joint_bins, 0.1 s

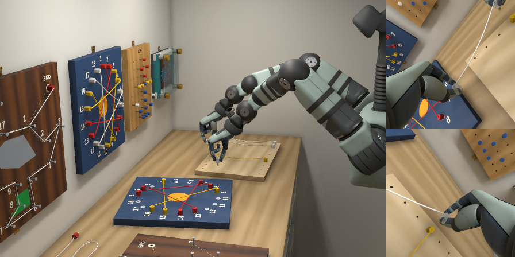R joints 128 6 30 71 26 -19 -22, 669 -104 911, 1 -1 -100, 98 18 0, 2, tips 12 29 105, 13 49 106, 6 37 53, -8 36 47. L joints 137 3 43 96 49 -6 8, 567 71 906, 0 -1 -100, -99 -16 0, 1, tips 12 -30 105, 13 -50 106, 6 -38 52, -8 -35 47. Torso joints 601. Base. Camera 18 1640 1482, 36 -89 -27, -93 -38 -1

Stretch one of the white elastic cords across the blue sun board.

127 128 128 127 128 127 128 1 128 128 128 128 128 128 128 128 128 128 128 128 127 128 128 127 128 128 128 0 128 128 128 128 128 128 128 128 128 128 128 128 128 128 130 129
